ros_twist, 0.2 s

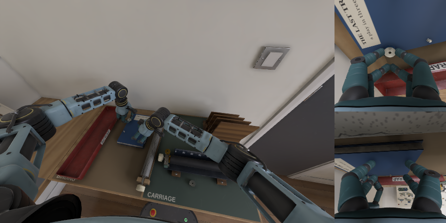R 438 218 45, 6 59 -81, -99 11 0, 60, tips 19 -38 131, 19 38 131, -19 38 131, -19 -38 131. L 533 331 38, 3 8 -100, -95 32 0, 18, tips 19 16 131, 19 -18 131, -19 -6 127, -19 5 127. Base. Camera 130 14 587, 67 11 -74, 16 -99 0

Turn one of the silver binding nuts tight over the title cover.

right_twist: {linear: {x: 0.000, y: 0.000, z: 0.000}, angular: {x: 0.00, y: 0.00, z: 0.00}}
right_gripper: {position: 0.071}
right_thumb: {thumb_x: -0.001, thumb_y: 0.006, thumb_z: 0.003}
right_index: {index_x: 0.000, index_y: 0.000, index_z: 0.000}
right_middle: {middle_x: 0.000, middle_y: 0.000, middle_z: 0.000}
right_ring: {ring_x: 0.000, ring_y: 0.000, ring_z: 0.000}
left_twist: {linear: {x: 0.014, y: -0.006, z: -0.002}, angular: {x: 0.00, y: -0.01, z: -0.93}}
left_gripper: {position: 0.003}
left_thumb: {thumb_x: 0.000, thumb_y: -0.026, thumb_z: -0.018}
left_index: {index_x: 0.000, index_y: 0.033, index_z: -0.035}
left_middle: {middle_x: 0.000, middle_y: 0.033, middle_z: -0.028}
left_ring: {ring_x: 0.000, ring_y: -0.034, ring_z: -0.028}
cmd_vel: {linear: {x: 0.000, y: 0.000}, angular: {z: 0.00}}
